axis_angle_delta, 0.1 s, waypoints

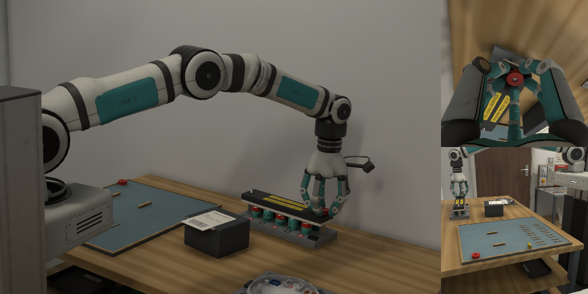R 704 -356 96, 0 0 -100, -73 68 0, 34, tips 0 -25 147, 24 -8 147, 15 20 146, -15 20 146, -24 -8 146. Base. Camera -782 -792 644, 87 43 -26, 45 -89 4

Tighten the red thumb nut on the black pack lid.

position: -0.1 0.0 0.0; rotation: 0.03 0.06 -1.00 0.4; gripper: 3.4; thumb: 0.0 0.2 0.0; index: -0.2 0.1 0.0; middle: -0.1 -0.1 0.0; ring: 0.1 -0.1 0.0; little: 0.1 0.0 0.0
base: 0.0 0.0 0.0
